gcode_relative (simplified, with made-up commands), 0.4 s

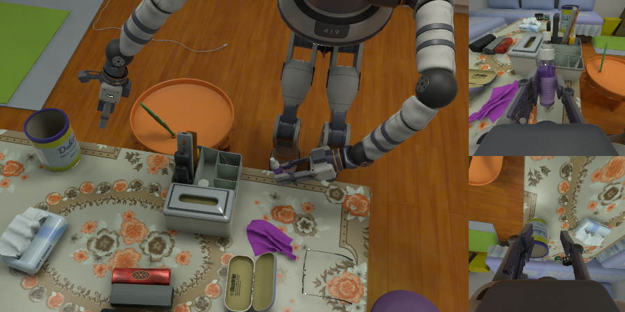R 386 -580 682, 9 -35 -93, 97 23 1, 50. L 401 -77 558, 20 -91 -36, -98 -21 0, 28. Camera 1193 -57 1654, -60 -12 -79, -19 98 0

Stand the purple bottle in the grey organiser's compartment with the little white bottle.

T1 G91 G1 X4.3 Y97.8 Z-0.5 A4.9 B1.8 C-2.8 S49.9
T2 G91 G1 X0.0 Y0.0 Z0.0 A0.0 B0.0 C0.0 S0.0
